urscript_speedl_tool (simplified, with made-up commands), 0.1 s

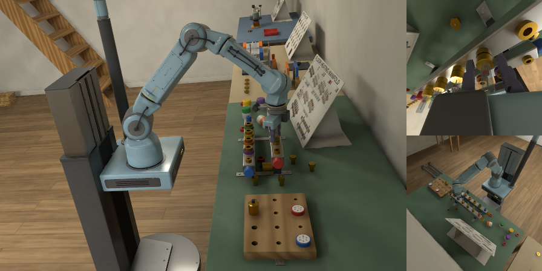R 197 635 1242, 0 100 1, -54 0 -84, 37. Base. Camera 1591, -5 44 90, 99 11 0

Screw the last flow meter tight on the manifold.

speedl(in_tool([-0.036, 0.003, 0.008, 0.04, -0.07, -2.14]), a=5)
rq_move(126)
set_base([0.000, 0.000, 0.00])
